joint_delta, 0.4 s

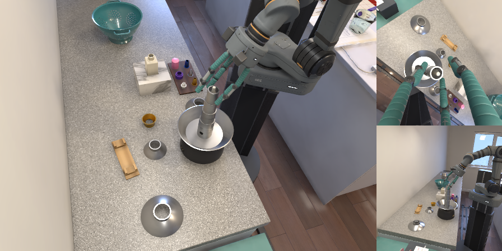R joints -50 102 -6 119 -15 42 90, 387 -191 308, 28 -43 -86, 42 -75 51, 65. Torso joints 865. Base. Camera 978 -176 912, -60 -7 -80, -21 97 8

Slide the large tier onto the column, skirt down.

R515482484440479591470524 B500500500
